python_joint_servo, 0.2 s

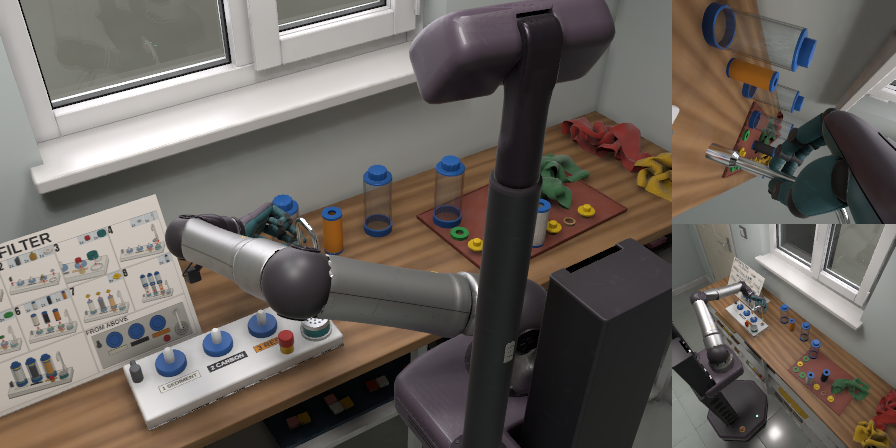R joints -72 67 -60 73 -11 83 34, 494 162 988, -45 -76 -46, 87 -49 -3, 5, tips 14 36 124, 23 57 125, 6 57 125, -10 43 56, -22 42 51. Torso joints 667. Base. Camera -507 595 1868, 70 -37 -61, -49 -87 -4
arm.servo_j([-1.256, 1.170, -1.043, 1.282, -0.184, 1.444, 0.595])
arm.gripper.move(0.005)
arm.move_thumb(0.014, 0.036, 0.124)
arm.move_index(0.023, 0.057, 0.125)
arm.move_middle(0.006, 0.057, 0.125)
arm.move_ring(-0.010, 0.043, 0.056)
arm.move_little(-0.022, 0.042, 0.051)
torso.move(0.667)
base.move(0.000, 0.000, 0.000)

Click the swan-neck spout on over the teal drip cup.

arm.servo_j([-1.247, 1.216, -1.022, 1.224, -0.160, 1.484, 0.630])
arm.gripper.move(0.000)
arm.move_thumb(0.015, 0.050, 0.119)
arm.move_index(0.023, 0.051, 0.122)
arm.move_middle(0.006, 0.049, 0.121)
arm.move_ring(-0.010, 0.042, 0.056)
arm.move_little(-0.021, 0.041, 0.051)
